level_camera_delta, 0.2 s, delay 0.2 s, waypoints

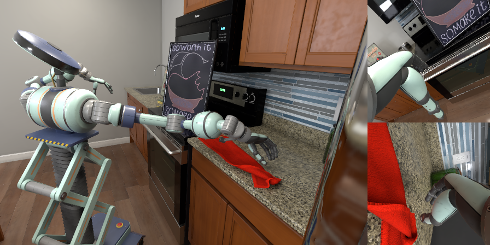R 357 397 732, 50 76 -42, 76 -15 64, 31, tips 15 24 124, 21 70 125, 4 70 126, -12 71 122. L -562 272 1396, 15 99 9, -84 17 -52, 96, tips 15 12 123, 21 -106 124, 4 -106 125, -13 -107 122. Camera 1388, 1 32 95, 100 -3 0

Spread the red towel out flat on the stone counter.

R512508478485488505501t500499500i500500500m500500500 L500501501
